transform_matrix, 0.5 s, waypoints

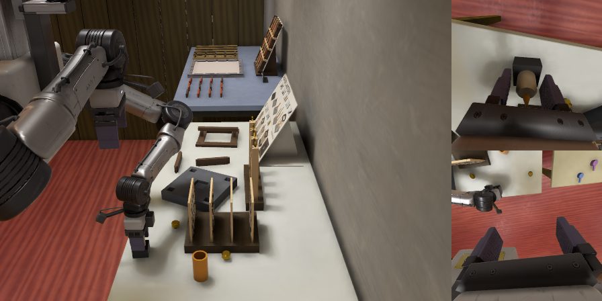R 319 -227 491, 0 0 -100, 9 -100 0, 94. L 288 -29 50, 0 0 -100, 0 100 0, 51. Base. Camera 576 -1031 854, -3 89 -45, 100 2 -2
right matrix: 0.996 0.093 -0.002 0.319 0.093 -0.996 -0.002 -0.227 -0.002 0.002 -1.000 0.491; gripper: 0.094
left matrix: -1.000 0.001 -0.001 0.288 0.001 1.000 0.001 -0.029 0.001 0.001 -1.000 0.050; gripper: 0.051
base: 0.000 0.000 0.000

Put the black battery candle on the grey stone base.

right matrix: 0.996 0.093 -0.002 0.320 0.093 -0.996 -0.002 -0.227 -0.002 0.002 -1.000 0.491
left matrix: -1.000 0.000 0.000 0.288 0.000 1.000 0.000 -0.029 0.000 0.000 -1.000 0.046; gripper: 0.020
